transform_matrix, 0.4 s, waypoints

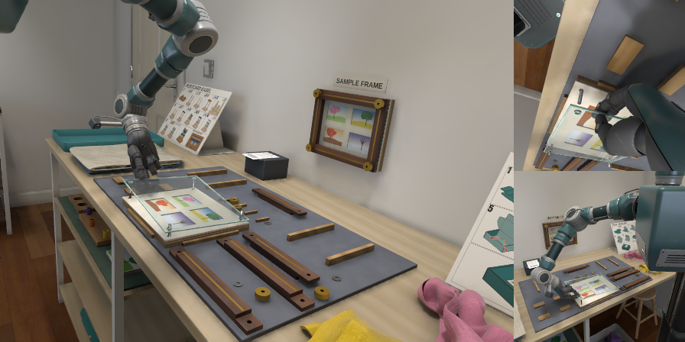R 346 -207 894, -89 -42 -18, 24 -10 -97, 0, tips 21 65 112, 23 77 127, 4 83 126, -10 40 66, -21 39 60. Base. Camera -589 -443 1188, 96 -5 -27, -3 -99 10
matrix: -0.388 0.237 -0.891 0.346 0.903 -0.095 -0.418 -0.207 -0.184 -0.967 -0.177 0.894; gripper: 0.000; thumb: 0.021 0.065 0.112; index: 0.023 0.077 0.127; middle: 0.004 0.083 0.126; ring: -0.010 0.040 0.066; little: -0.021 0.039 0.060
base: 0.000 0.000 0.000

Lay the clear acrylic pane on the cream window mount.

matrix: -0.353 0.412 -0.840 0.344 0.934 0.098 -0.345 -0.211 -0.059 -0.906 -0.419 0.881; thumb: 0.022 0.071 0.107; index: 0.022 0.069 0.126; middle: 0.004 0.079 0.125
